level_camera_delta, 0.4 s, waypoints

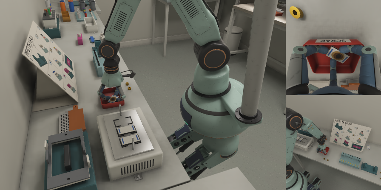R -133 584 777, -1 100 0, -25 0 -97, 31, tips 0 -23 131, 22 12 131, -20 11 131. Base. Camera 587, 0 59 81, 100 0 0

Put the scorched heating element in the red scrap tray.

R500485500500500499516t500492501i507504501m492505501
